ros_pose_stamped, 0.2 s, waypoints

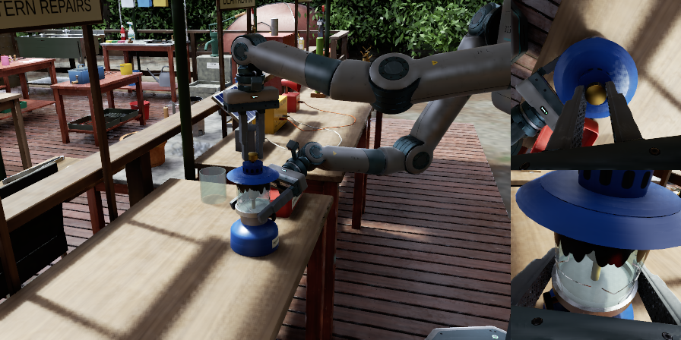R 800 33 914, 72 61 -34, 65 -76 0, 97. L 785 21 1063, 0 0 -100, 96 28 0, 27. Base. Camera 807 1144 1442, -2 -94 -35, -100 3 -2
right_pose: {position: {x: 0.7997, y: 0.0332, z: 0.9137}, orientation: {x: -0.769, y: -0.281, z: -0.538, w: 0.200}}
right_gripper: {position: 0.0971}
left_pose: {position: {x: 0.7848, y: 0.0207, z: 1.0627}, orientation: {x: 0.601, y: 0.799, z: -0.001, w: 0.001}}
left_gripper: {position: 0.0269}
base: {forward: 0.0000, left: 0.0000, turn_left: 0.000}

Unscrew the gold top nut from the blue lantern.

right_pose: {position: {x: 0.7997, y: 0.0331, z: 0.9134}, orientation: {x: -0.769, y: -0.281, z: -0.538, w: 0.200}}
right_gripper: {position: 0.0870}
left_pose: {position: {x: 0.7847, y: 0.0199, z: 1.0645}, orientation: {x: 0.491, y: 0.871, z: -0.001, w: 0.000}}
left_gripper: {position: 0.0005}
base: {forward: 0.0000, left: 0.0001, turn_left: 0.000}
